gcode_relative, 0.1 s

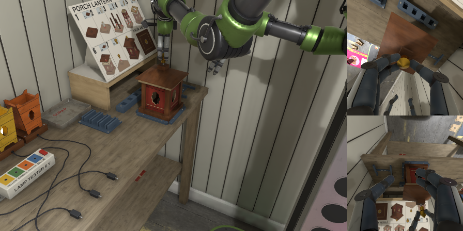R 357 -273 216, 34 5 -94, -15 99 0, 46, tips 0 -32 146, 12 31 146, -12 31 147. L 537 -194 248, 0 0 -100, 36 -93 0, 17, tips 0 16 144, 12 -18 146, -12 -17 146. Base. Camera 71 751 668, 33 -77 -55, -90 -43 6

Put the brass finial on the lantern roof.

T1 G91 G1 X0.0 Y0.0 Z0.0 A0.0 B0.0 C0.0 S45.5
T2 G91 G1 X0.2 Y-0.3 Z-2.2 A0.0 B0.0 C0.0 S2.4
